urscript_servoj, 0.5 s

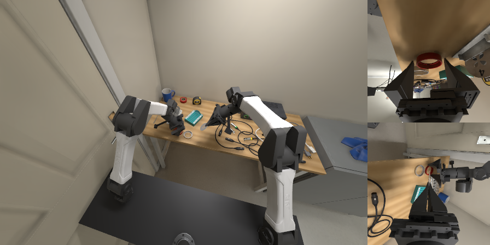R joints 21 45 55 62 49 31, 460 -5 970, -3 69 -72, 5 72 69, 0. L joints 9 40 95 28 62 -56, 501 185 796, 19 -50 -85, 94 35 0, 75. Camera 28 19 1501, 61 15 -78, 24 -97 0
servoj([0.3737, 0.7878, 0.9670, 1.0795, 0.8549, 0.5330]) # right
rq_move(255) # right
servoj([0.1538, 0.6920, 1.6581, 0.4890, 1.0887, -0.9857]) # left
rq_move(1) # left

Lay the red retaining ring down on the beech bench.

servoj([0.1548, 0.6949, 1.6508, 0.4927, 1.0832, -0.9863]) # left
rq_move(57) # left
